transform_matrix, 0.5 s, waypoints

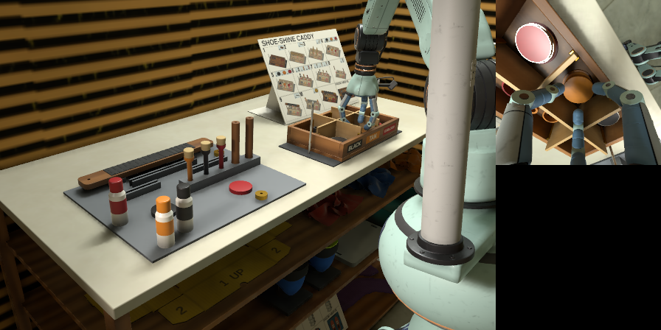R 396 -371 69, 0 0 -100, -34 94 0, 50, tips 0 -33 147, 29 16 147, -29 16 147. Base. Camera -281 782 527, 64 -64 -43, -70 -71 2
matrix: -0.941 -0.337 0.002 0.396 -0.337 0.941 0.002 -0.371 -0.002 0.001 -1.000 0.069; gripper: 0.050; thumb: 0.000 -0.033 0.147; index: 0.029 0.016 0.147; middle: -0.029 0.016 0.147
base: 0.000 0.000 0.000

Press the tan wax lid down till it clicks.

matrix: -0.941 -0.337 0.002 0.395 -0.337 0.941 0.002 -0.371 -0.003 0.001 -1.000 0.066; gripper: 0.010; thumb: 0.000 -0.016 0.144; index: 0.012 0.006 0.143; middle: -0.012 0.007 0.143
